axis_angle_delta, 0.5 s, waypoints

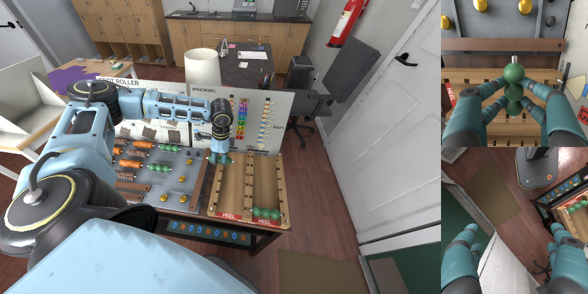R 316 -301 315, 0 0 -100, 16 99 0, 112, tips 19 -66 131, 19 66 131, -19 66 131, -19 -66 131. L 431 249 103, -1 1 -100, 91 41 0, 18, tips 18 16 131, 19 -18 130, -19 -18 131, -19 17 131. Base. Head 33 49. Camera 118 43 602, 55 36 -75, 55 -84 0

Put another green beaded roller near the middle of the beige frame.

right position: 0.0 -0.1 0.0; rotation: 1.00 0.08 0.03 0.2
left position: 5.5 -16.5 -0.6; rotation: -0.88 -0.46 -0.10 0.5; gripper: 0.4; thumb: 0.0 -1.0 -0.3; index: 0.0 1.5 -0.6; middle: 0.0 1.6 -0.6; ring: 0.0 -1.6 -0.6
base: 0.0 0.0 0.0
